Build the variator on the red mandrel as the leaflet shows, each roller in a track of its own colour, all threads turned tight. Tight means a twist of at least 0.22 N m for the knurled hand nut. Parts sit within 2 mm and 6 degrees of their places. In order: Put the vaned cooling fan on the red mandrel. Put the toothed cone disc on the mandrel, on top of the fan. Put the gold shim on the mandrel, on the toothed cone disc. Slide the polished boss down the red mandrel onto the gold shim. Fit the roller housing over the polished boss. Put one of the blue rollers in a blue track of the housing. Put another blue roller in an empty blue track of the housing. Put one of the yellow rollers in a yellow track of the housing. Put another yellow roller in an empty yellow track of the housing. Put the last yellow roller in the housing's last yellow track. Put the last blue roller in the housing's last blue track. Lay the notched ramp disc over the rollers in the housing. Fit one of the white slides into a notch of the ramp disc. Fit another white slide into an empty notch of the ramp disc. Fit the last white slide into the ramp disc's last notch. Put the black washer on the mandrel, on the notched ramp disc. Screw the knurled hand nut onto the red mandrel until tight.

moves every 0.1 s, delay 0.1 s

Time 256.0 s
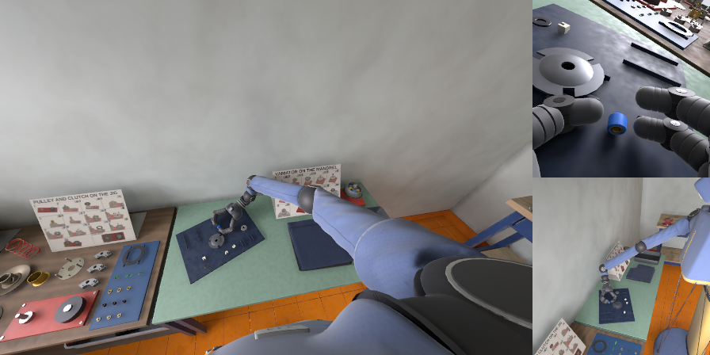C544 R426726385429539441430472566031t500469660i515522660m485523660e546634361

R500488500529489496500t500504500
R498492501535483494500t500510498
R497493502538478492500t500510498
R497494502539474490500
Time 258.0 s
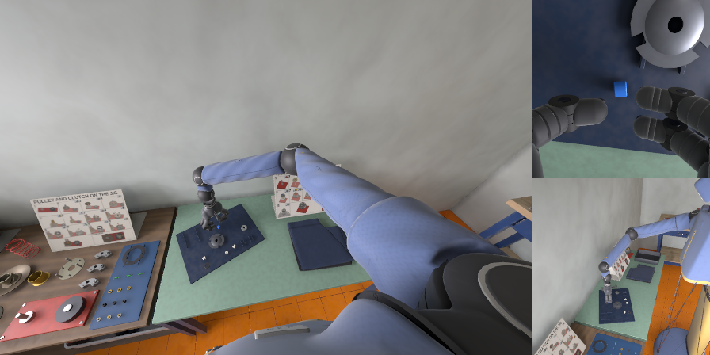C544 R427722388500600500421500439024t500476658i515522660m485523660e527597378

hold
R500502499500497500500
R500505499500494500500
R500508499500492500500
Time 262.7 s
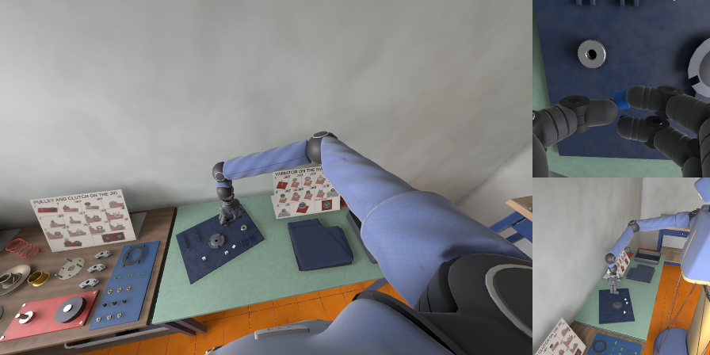C544 R454714388501600502413502451003t500485659i515513661m485507659e553588383

R553484499501515499500e545477502
R553484498501515499500e548487497
R554484499501515499500e551490494
R554485500501515499500
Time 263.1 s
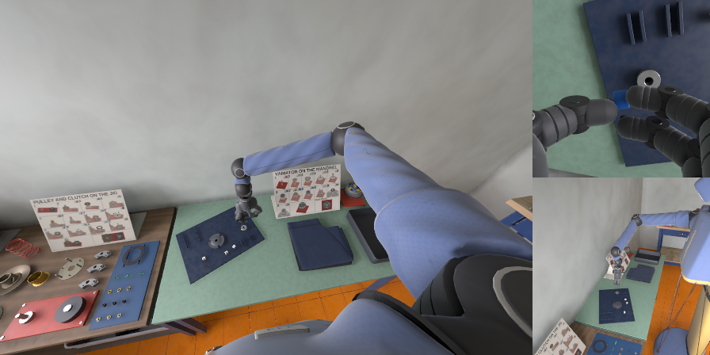C544 R477707388502600504404504471003t500485659i515513661m485507659e574579384

R554486500501515499500
R554487501501515499500
R554488501501514499500
R554489502501514499500e547490484
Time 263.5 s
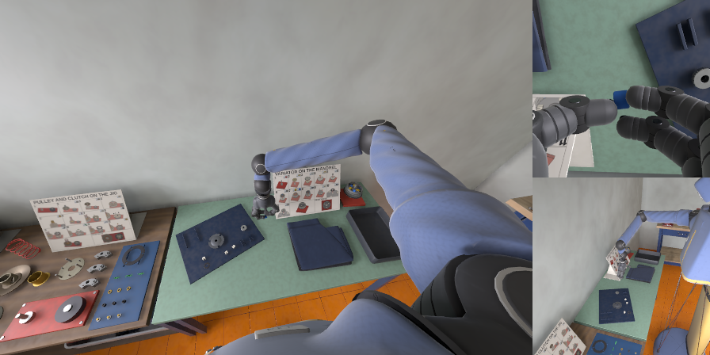C544 R499702389504600505400504493003t500485659i515513661m485507659e595576380

R555490503502515499500e547489482
R554491504502515499500e548492479
R556494504502515499500e549493476
R556495504502515500500e546494474
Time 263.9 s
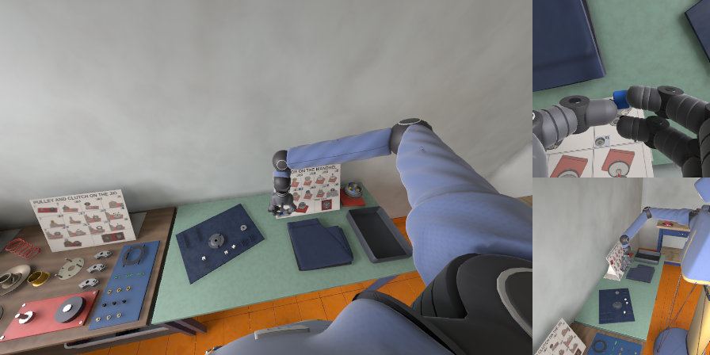C544 R522698391506600507401505514003t500485659i515513661m485507659e616571372

R555496505502515500500e544494473
R554497506502515499500e542494473
R555497507502515499500e541495471
R555497507502515500500e538495470
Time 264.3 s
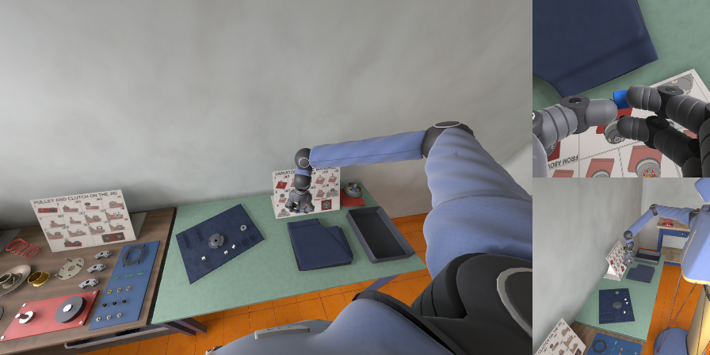C544 R545697394507599508407504535003t500485659i515513661m485507659e634569361

R555497506503515500500e538492469
R556497507503515500500
R554497506503515500500
R556497506503515500500
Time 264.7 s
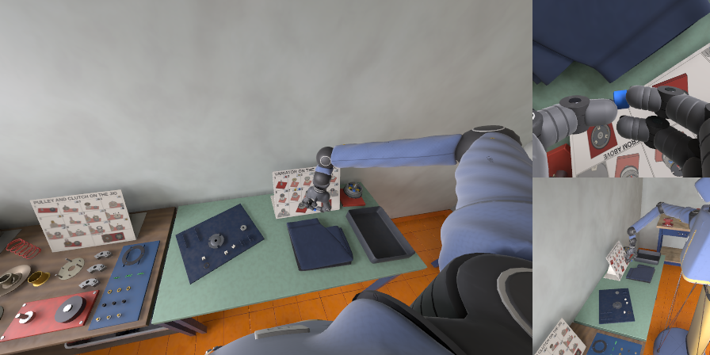C544 R568696398509599510416502555003t500485659i515513661m485507659e649565349

R555497506503514500500
R554497507503514500500
R554497507503515500500
R554497507503515500500
